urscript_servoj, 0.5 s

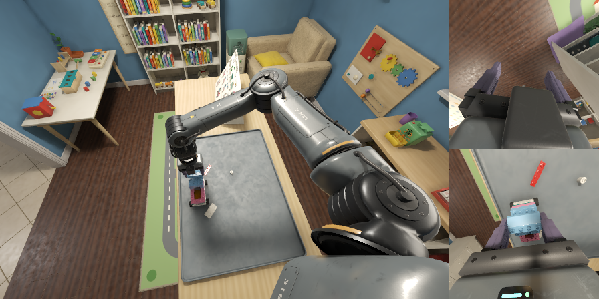R joints 86 40 -107 95 -71 -4 11, 489 -233 151, 0 0 -100, -73 -68 0, 62. L joints -12 109 -51 105 -25 5 101, 207 611 98, 0 0 -100, 0 -100 0, 94. Torso joints 564. Base. Head -55 58. Camera 200 -57 833, 31 -44 -84, -82 -58 0
servoj([1.5078, 0.6947, -1.8605, 1.6505, -1.2462, -0.0721, 0.2003]) # right
rq_move(86) # right
servoj([-0.2108, 1.9001, -0.8854, 1.8325, -0.4390, 0.0860, 1.7580]) # left
rq_move(0) # left
set_torso([0.564])
set_base([0.000, 0.000, 0.0000])
set_head([-0.9581, 1.0066])

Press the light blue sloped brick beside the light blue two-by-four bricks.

servoj([1.4962, 0.6895, -1.8657, 1.6403, -1.2345, -0.0794, 0.1913]) # right
rq_move(113) # right
set_base([0.000, 0.000, -0.0002])
